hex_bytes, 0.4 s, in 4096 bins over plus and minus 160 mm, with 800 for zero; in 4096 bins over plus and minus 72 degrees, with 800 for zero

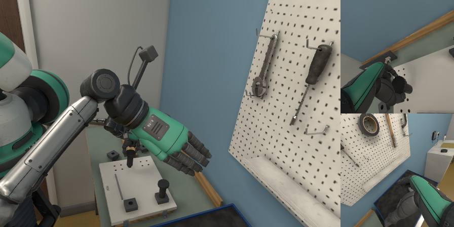R 61 276 431, 40 67 63, 77 13 -63, 96, tips 15 -12 123, 21 106 124, 4 106 125, -13 107 122, -28 104 102. L -124 721 984, 0 100 0, -76 -1 -65, 31, tips 15 -15 124, 15 -77 125, 7 -45 62, -10 -43 56, -22 -42 51. Base. Camera 852, 5 44 90, 99 -11 0

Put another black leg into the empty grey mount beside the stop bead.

800800800800800800000800800800800800800800800800800800800800800800BF3A597CE7FE80580ED52800800800800800800800800800800800800800800800800800800
